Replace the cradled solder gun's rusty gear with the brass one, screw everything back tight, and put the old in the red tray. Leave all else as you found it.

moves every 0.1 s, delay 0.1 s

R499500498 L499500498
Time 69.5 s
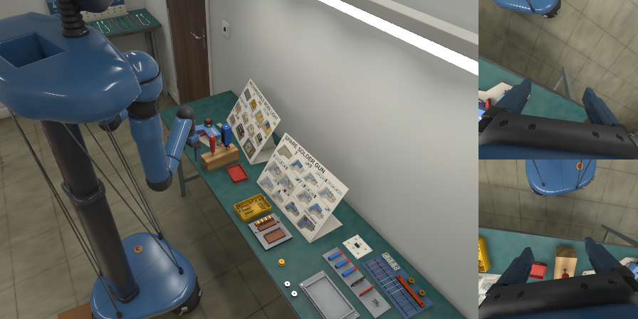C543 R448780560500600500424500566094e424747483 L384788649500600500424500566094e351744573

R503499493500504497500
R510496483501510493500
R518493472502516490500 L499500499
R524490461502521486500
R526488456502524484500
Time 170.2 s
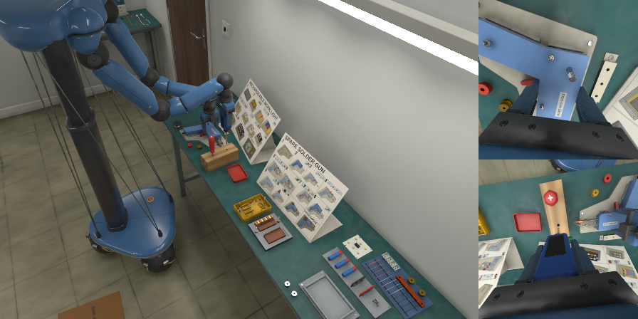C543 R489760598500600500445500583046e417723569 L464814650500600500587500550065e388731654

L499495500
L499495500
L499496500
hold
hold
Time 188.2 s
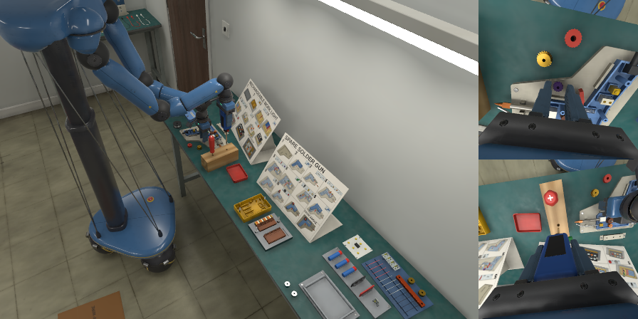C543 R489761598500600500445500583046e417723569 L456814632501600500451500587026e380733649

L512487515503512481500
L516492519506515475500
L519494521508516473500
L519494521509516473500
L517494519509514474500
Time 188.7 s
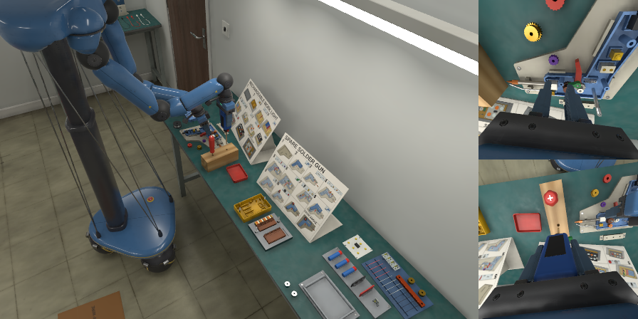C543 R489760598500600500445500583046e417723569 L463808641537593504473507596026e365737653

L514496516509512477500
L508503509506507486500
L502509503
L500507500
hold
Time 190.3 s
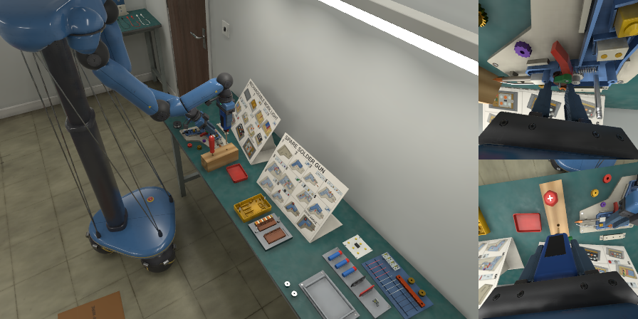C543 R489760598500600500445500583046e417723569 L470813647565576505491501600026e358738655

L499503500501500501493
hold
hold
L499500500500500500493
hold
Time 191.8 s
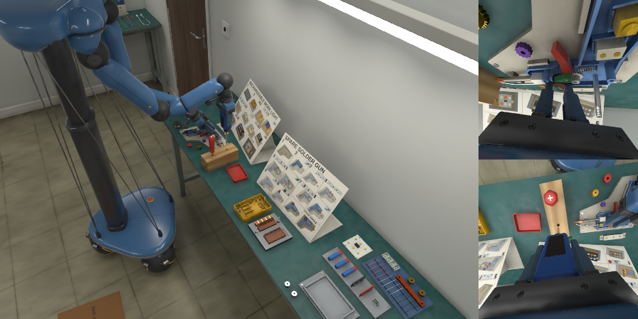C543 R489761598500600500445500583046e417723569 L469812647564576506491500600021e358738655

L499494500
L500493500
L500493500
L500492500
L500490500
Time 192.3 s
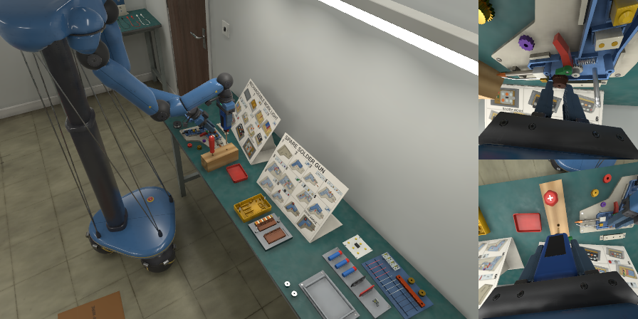C543 R489760598500600500445500583046e417723569 L469809647564577506491500600021e357738655

L500491500
hold
hold
L500499500
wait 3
L497495494
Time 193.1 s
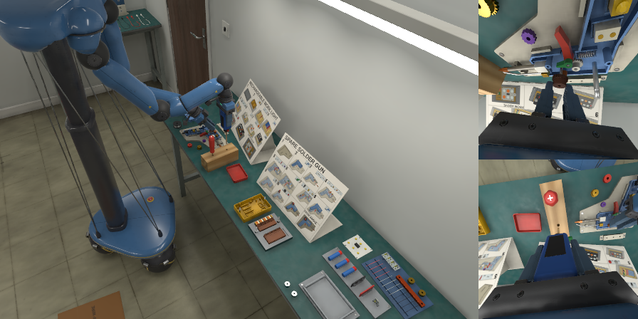C543 R489760598500600500445500583046e417723569 L469806647564577506491500600021e356738655

L493491486500501500500
L487494473
L483499462
L481502457
L481502457
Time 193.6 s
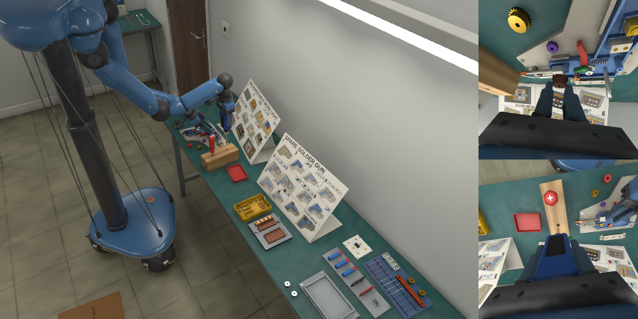C543 R489760598500600500445500583046e417723569 L464804636564576506492499600021e353738656

L481502457
L481502458
L482503459
L484506463
L489514475
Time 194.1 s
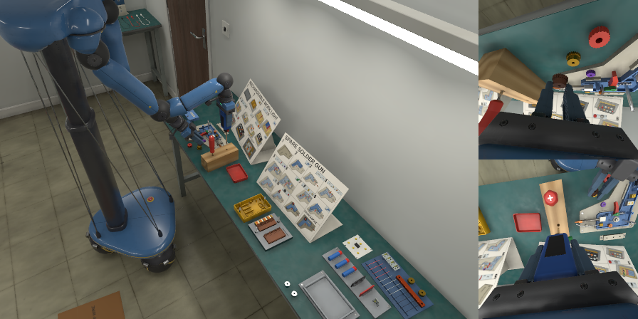C543 R489760598500600500445500583046e417723569 L454806613564576506492499600021e354738654

L494522488
L498522496
L500518500
L500512501
L499506500500500500512
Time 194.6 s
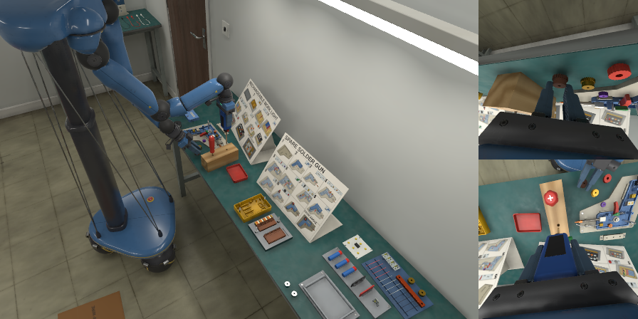C543 R489760598500600500445500583046e417723569 L451816606564576505492500600021e358738650

L499502500
hold
L500500500
hold
hold
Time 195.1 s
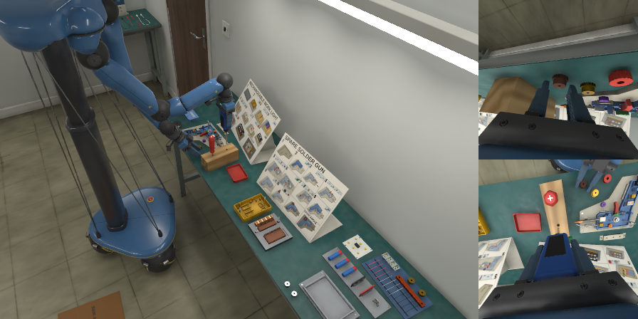C543 R489760598500600500445500583046e417723569 L451818606564576505492500600033e359738650

hold
hold
L499489500
L499478501500500500503
L500478506
L501483513
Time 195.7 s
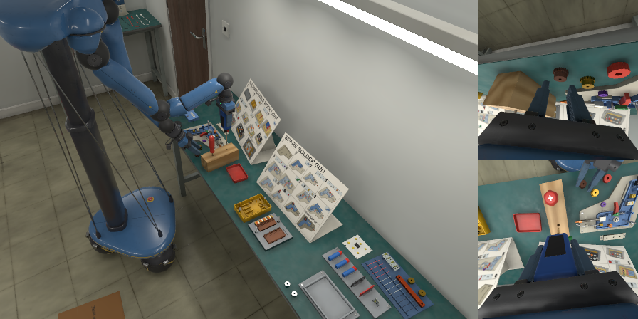C543 R489761598500600500445500583046e417723569 L451813606564577505492500600033e357738651

L502490523
L504496530
L503499526
L502499518
L501498509
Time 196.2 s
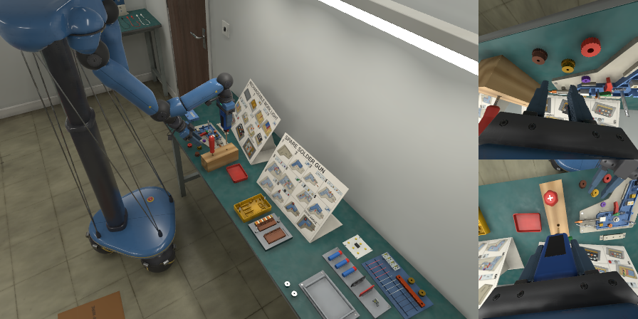C543 R489760598500600500445500583046e417723569 L453808618564577505492500600036e351738656

hold
L499500500
hold
hold
hold
L500507500500500500496
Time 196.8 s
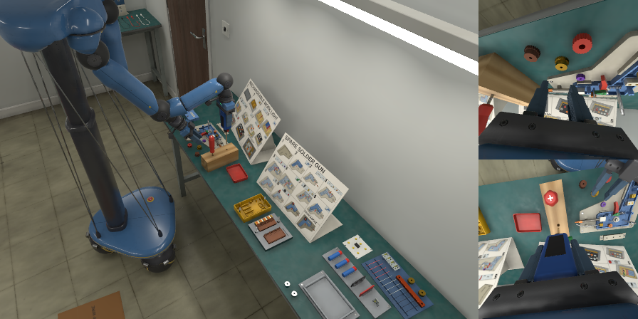C543 R489760598500600500445500583046e417723569 L453808620564577505492500600036e350738657

L500514500
L500517499
L500517499
L500513500
L500508500
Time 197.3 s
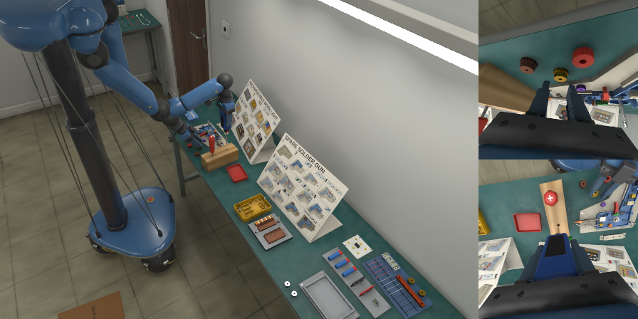C543 R489760598500600500445500583046e417723569 L453815620564577505492500600032e353738655

L499504500
hold
hold
L500500500500500500493
hold
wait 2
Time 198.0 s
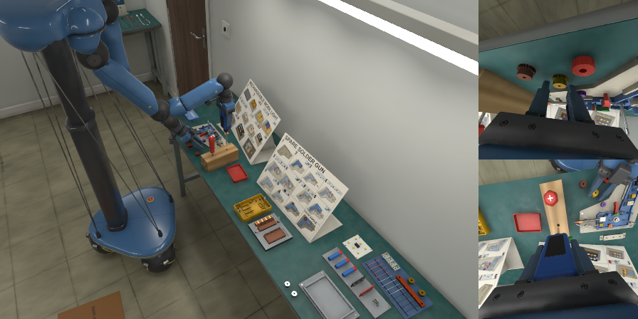C543 R489760598500600500445500583046e417723569 L453817620564576505492500600032e354738655

hold
L500500500499500500493
hold
L500500500500500500493
hold
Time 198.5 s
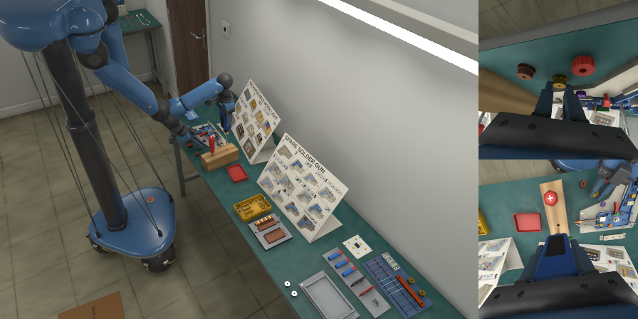C543 R489760598500600500445500583046e417723569 L453817620564577505492500600022e354738655

hold
L500497500
L500492500
L500489500
L499488500
L499490500
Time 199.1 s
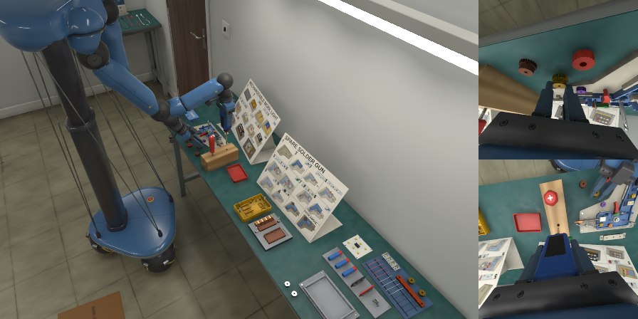C543 R489761598500600500445500583046e417723569 L453815620564577505492500600021e353738655

hold
hold
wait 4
L500499500
hold
hold
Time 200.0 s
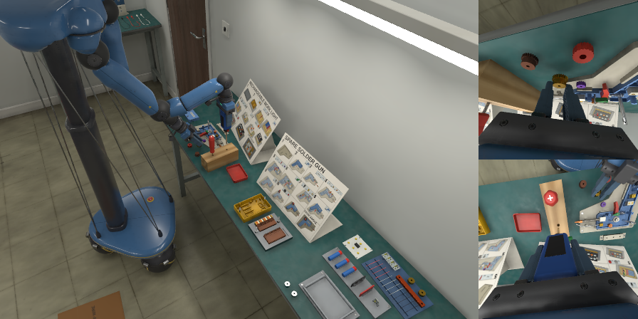C543 R489760598500600500445500583046e417723569 L453812620564577505492500600021e352738656

L500492499
L500484500
L502479505
L506480512
L513487523
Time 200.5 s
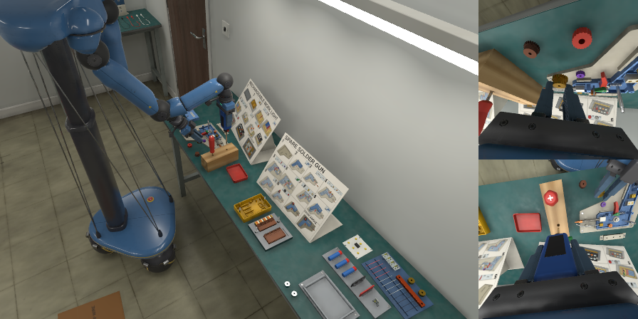C543 R489761598500600500445500583046e417723569 L454805621564577505492500600021e350738657

L519495533
L522499537
L522500538
L521500537
L519501533
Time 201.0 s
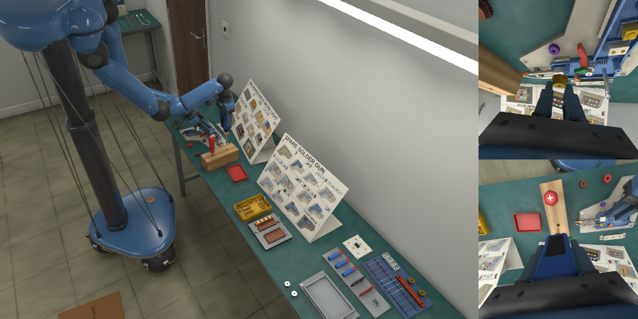C543 R489761598500600500445500583046e417723569 L465804640564577505492500600021e352738656

L511505520
L504508507
L500506501
hold
hold
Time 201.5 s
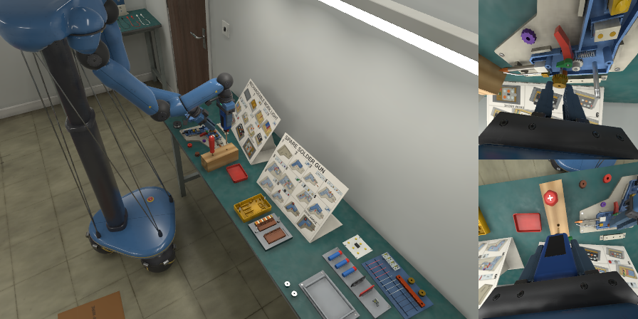C543 R489761598500600500445500583046e417723569 L469806647564577505492500600021e356738655

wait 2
L499500500
L499502500
L499503500
L500503500
L499503500
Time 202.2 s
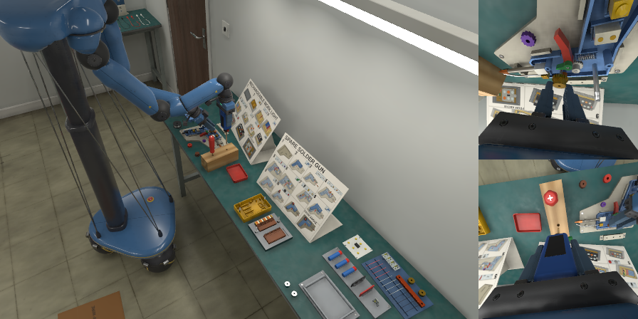C543 R489760598500600500445500583046e417723569 L469807647564577505492500600021e356738655

L499503500
L499503500
L499503499
L498503499
L498504499
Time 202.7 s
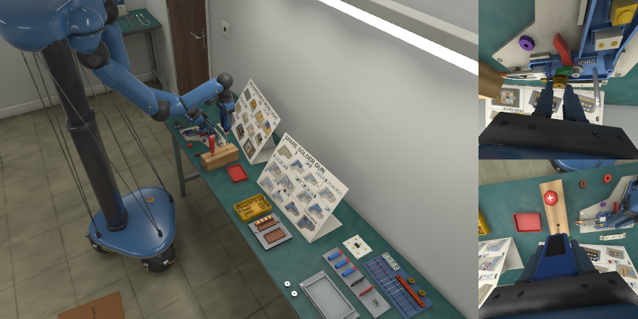C543 R489760598500600500445500583046e417723569 L469809647564576505492500600021e356738655

L498506500
L499506500
L499505500
L499505500
L499504500
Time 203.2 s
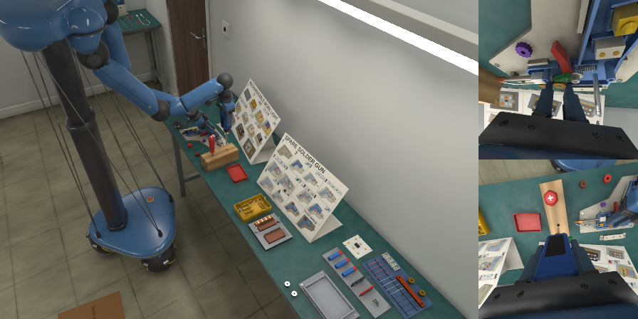C543 R489761598500600500445500583046e417723569 L469813647564576505492500600021e358738655

L499504500
L500503500
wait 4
L499500500500500500510
L499500500500500500504
L499497500
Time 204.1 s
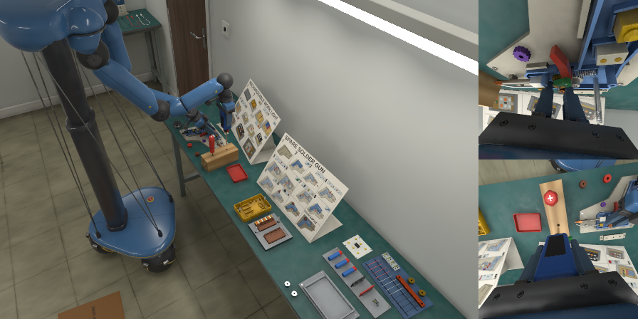C543 R489760598500600500445500583046e417723569 L469814647564576505492500600021e358738655

L499492500
L499486499
L500481499
L497484496497497505500
L490493490493492514500
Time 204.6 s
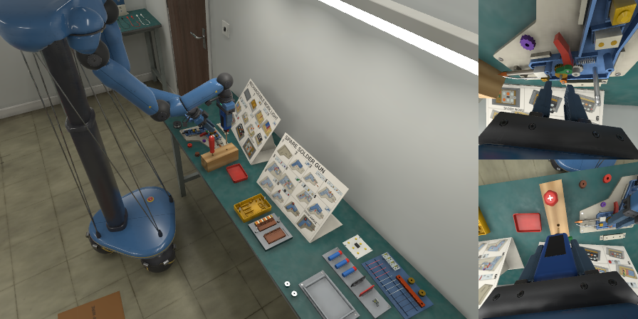C543 R489760598500600500445500583046e417723569 L469808647563577505491500600025e356738655

L486501484491488521500
L484505480491486525503
L482506479492485527500
L482505479493484528500
L484503482495485525500
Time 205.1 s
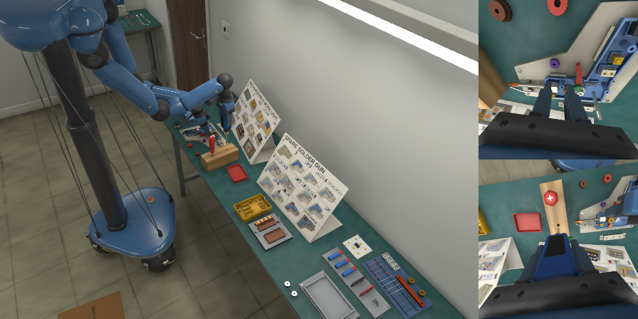C543 R489760598500600500445500583046e417723569 L460809637525597502465507594025e367737653

L487502487497488519500
L491501492498493512500
hold
hold
hold
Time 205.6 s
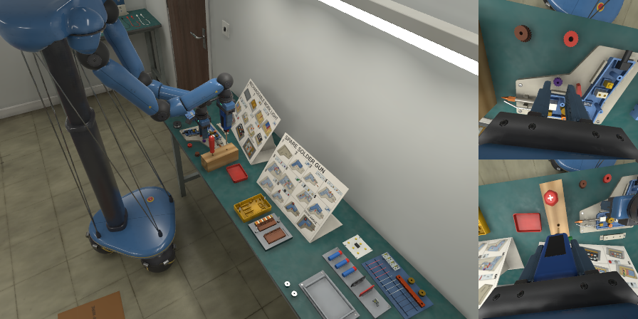C543 R489761598500600500445500583046e417723569 L456810632500600500451501587028e379734650

hold
hold
L501507499
L501513499
L500516500
L500516500
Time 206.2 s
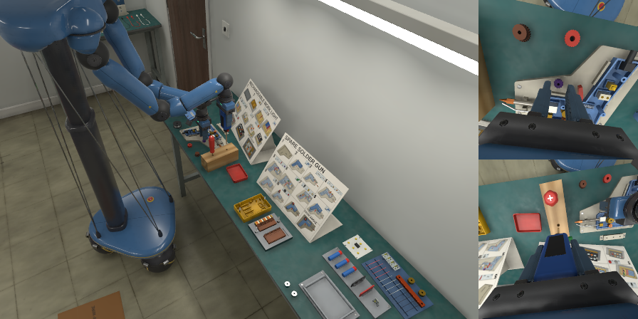C543 R489760598500600500445500583046e417723569 L456813632500600500451501587028e381733649

L500513500
L500508500
L499504500
hold
hold
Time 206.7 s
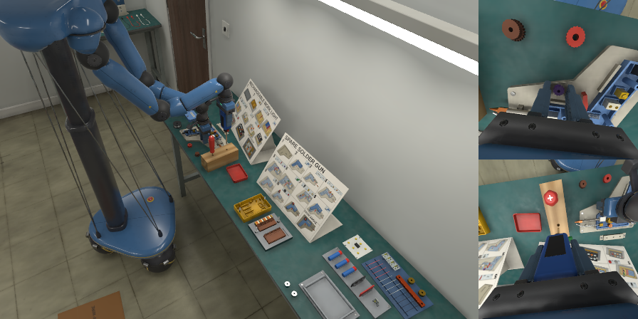C543 R489760598500600500445500583046e417723569 L456819632500600500451501587028e383733649

L500499500
L500499500500500500494
hold
hold
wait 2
L499500500500500500494
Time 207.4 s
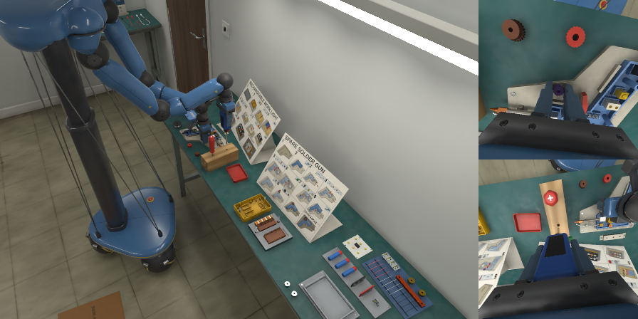C543 R489761598500600500445500583046e417723569 L456819632500600500451501587022e383733649

hold
L499500500500500500494
hold
hold
L500498500
L500491500
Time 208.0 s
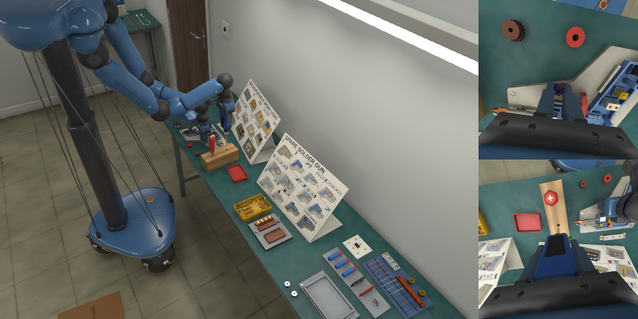C543 R489760598500600500445500583046e417723569 L456819632500600500451501587018e383733649

L500484500
L499487500
hold
hold
hold
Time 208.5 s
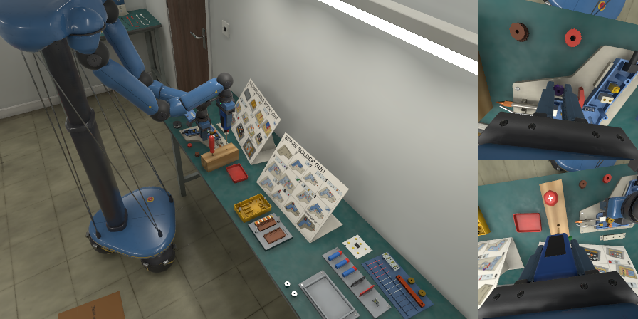C543 R489760598500600500445500583046e417723569 L456815632500600500451501587018e381733649

L501490501
L502481503
L507485511
L512494519501499501500
L515498522
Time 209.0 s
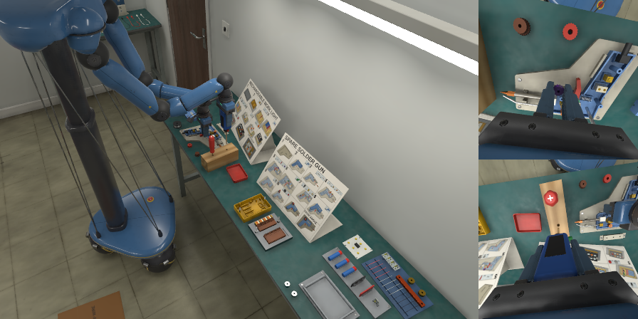C543 R489760598500600500445500583046e417723569 L458809636500600500451501587018e381733650

L517499523500500500500
L516500522
L513501518
L507504510
L501505503
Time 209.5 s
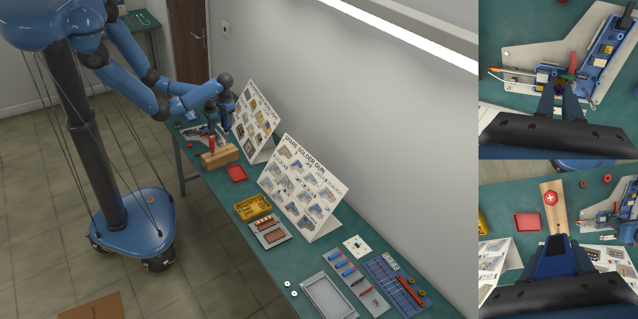C543 R489761598500600500445500583046e417723569 L467810647500600500450500587018e389730653

L499503500
hold
hold
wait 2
L499501500
L499503500
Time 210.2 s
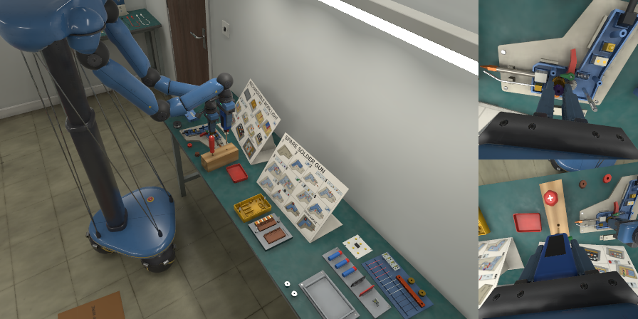C543 R489761598500600500445500583046e417723569 L467811647500600500450500587018e390730653

L500504500
L500505500
L500505500
L500505500
L499504500
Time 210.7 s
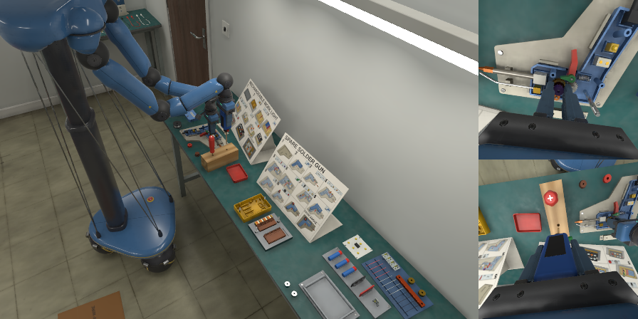C543 R489760598500600500445500583046e417723569 L467814647500600500450500587018e391729653

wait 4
L500500500500500500510
L500500500500500500507
hold
hold
hold
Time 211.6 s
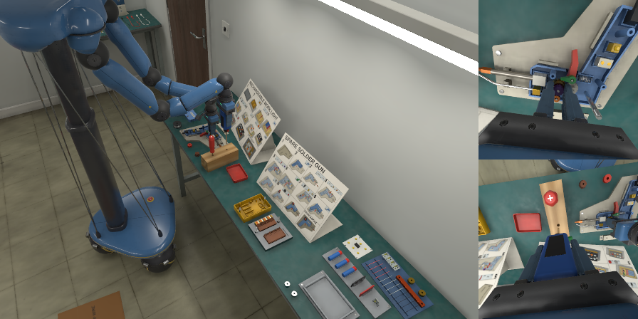C543 R489760598500600500445500583046e417723569 L467815647500600500450500587024e391729653

hold
L499496500
L499490500
L499487500500502500494
L498488500500504500500
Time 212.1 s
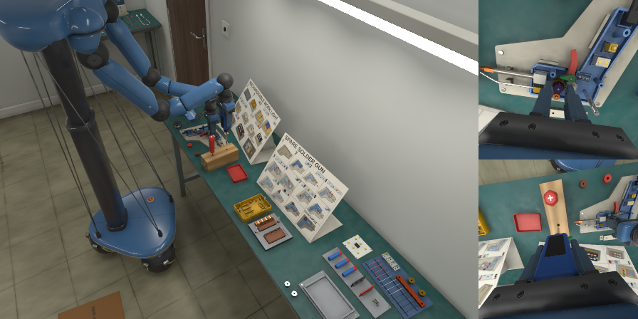C543 R489761598500600500445500583046e417723569 L466812647500600500451500587020e390730653

L497491501500512500500
L495496501500524500500
L493500502500531500500
L493500502500533500500
L493500502500534500500
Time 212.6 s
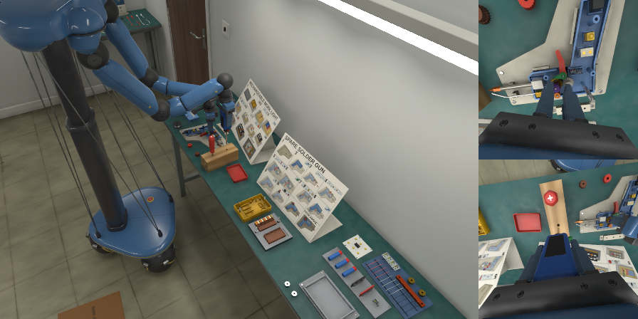C543 R489761598500600500445500583046e417723569 L464809648500600500488500599019e387731653

L492500502500534500500
L493500502500534500500
L493500502500534500500
L493500502500534500500
L493500502500534500500
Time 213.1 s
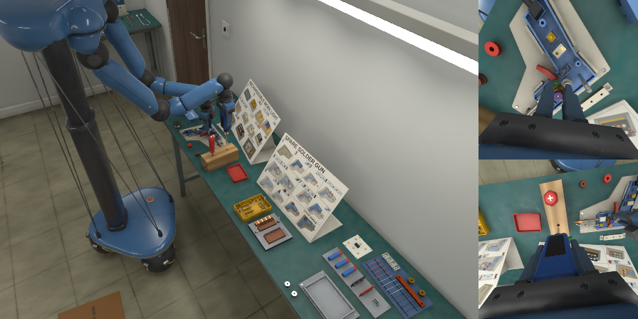C543 R489760598500600500445500583046e417723569 L460809649500600500551500586019e383733654

L494500501500529500500
L495500501500521500500
L496500501500513500500
L498500501500506500500
L500499500
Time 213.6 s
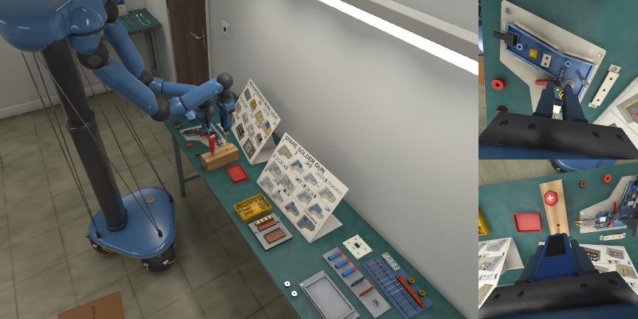C543 R489760598500600500445500583046e417723569 L458810650500600500581500558019e380734654

hold
hold
L500503500
L500506500
L499506500
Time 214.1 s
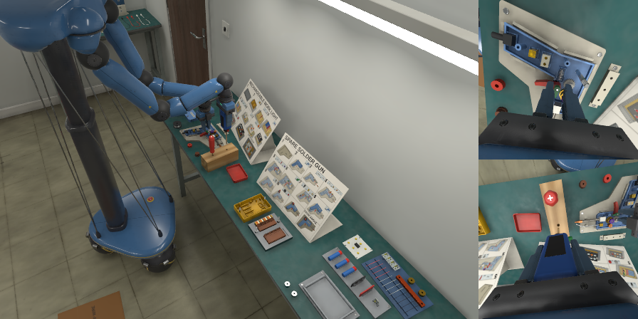C543 R489760598500600500445500583046e417723569 L458811650500600500582500558019e380734654

L499506500
L499506500
L499506500
hold
L500501500
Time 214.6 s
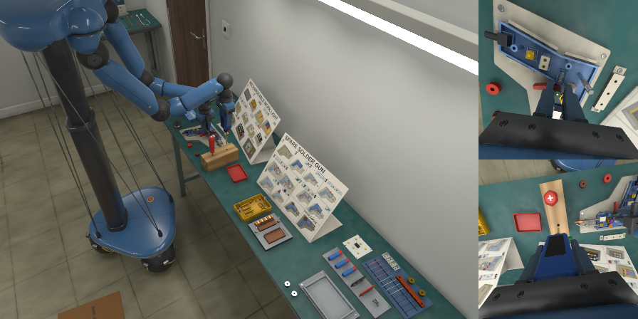C543 R489760598500600500445500583046e417723569 L458814650500600500581500558019e381733654

L500500500500500499497
hold
hold
hold
hold
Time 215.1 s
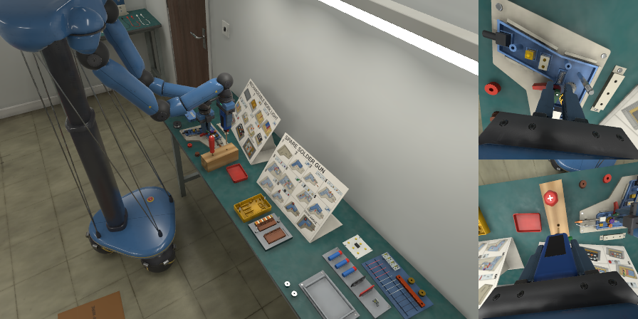C543 R489760598500600500445500583046e417723569 L458814650501600500581500558016e381734654

L499499500500500500497
hold
L500500500500500500497
hold
hold
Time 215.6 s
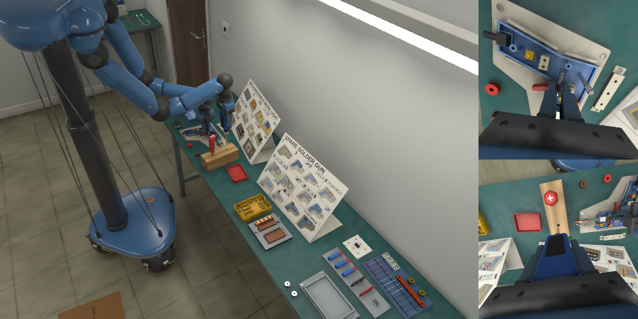C543 R489760598500600500445500583046e417723569 L458814650500600500581500558012e381734654

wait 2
L499500500500494500500
L499500499500489500500
L499500499500484500500
L499500499500480500500
L499500499500478500500
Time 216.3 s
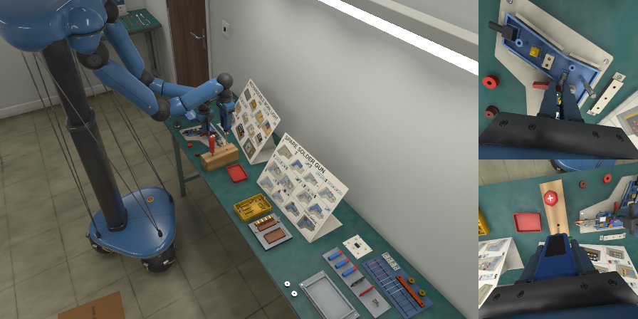C543 R489760598500600500445500583046e417723569 L458814649500600500572500570012e381734654

L499500499500478500500
L499500499500478500500
L499500499500478500500
L499500498500478500500
L500500498500479500500
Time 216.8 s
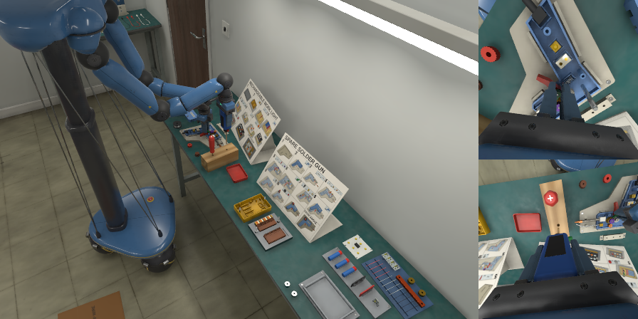C543 R489760598500600500445500583046e417723569 L457814649500600500536500593012e380734654

L500500499500484500500
L500500499500489500507
L500500500500494500500
hold
hold
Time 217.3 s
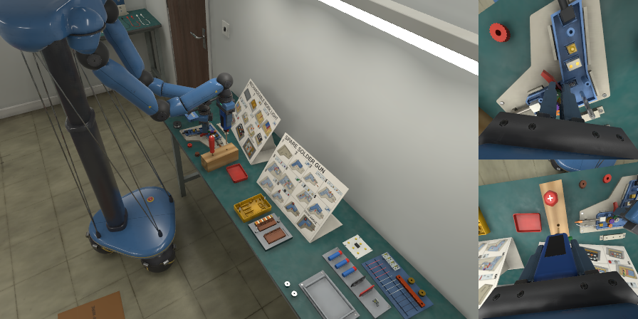C543 R489760598500600500445500583046e417723569 L457814648500600500510500600012e380734654

hold
L499499500
hold
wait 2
L500493500
L500487500500501500525
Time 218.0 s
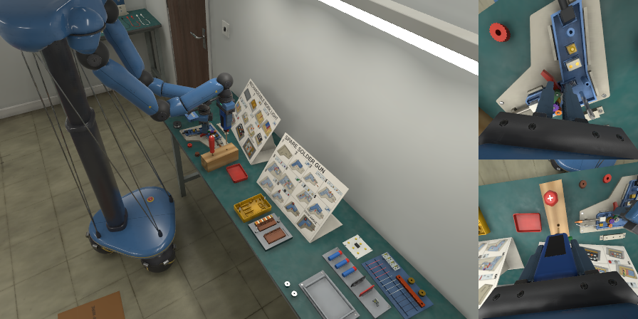C543 R489760598500600500445500583046e417723569 L457814648500600500510500600019e380734654

L498486500500504500500
L496489500500509500500
L493493500500519500500
L492496500500527500500
L493498500500524501500
